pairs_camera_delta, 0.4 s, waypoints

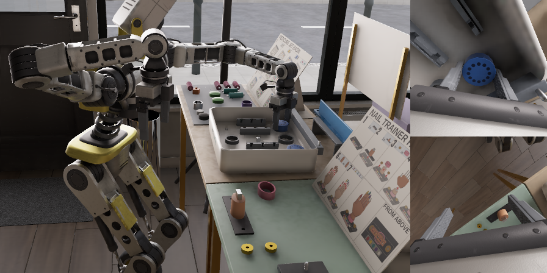R -126 -26 1189, -4 91 42, 34 -38 86, 110. L 286 -46 1791, -3 91 41, 72 -27 64, 58. Base. Camera 740, 4 -91 -42

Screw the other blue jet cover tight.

R: position x=+0 y=+0 z=+0 | L: position x=-1 y=-2 z=+3 rotation rx=+1.2 ry=-32.6 rz=-14.5 grip=+15 | base forward=+0 left=+0 turn_left=+0.0
